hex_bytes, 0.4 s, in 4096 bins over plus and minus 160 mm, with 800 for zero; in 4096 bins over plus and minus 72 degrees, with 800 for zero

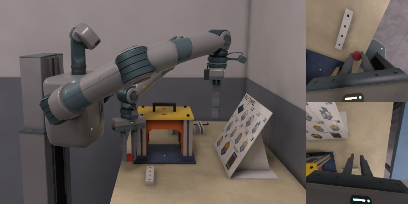R 223 303 1300, 0 100 1, -21 1 -98, 24. L -97 520 1454, 0 100 0, -87 0 -49, 30. Base. Camera 580, 0 20 98, 100 0 0

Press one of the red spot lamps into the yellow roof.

800800800800800800CF37C06A62A77FF817801FFF800800800
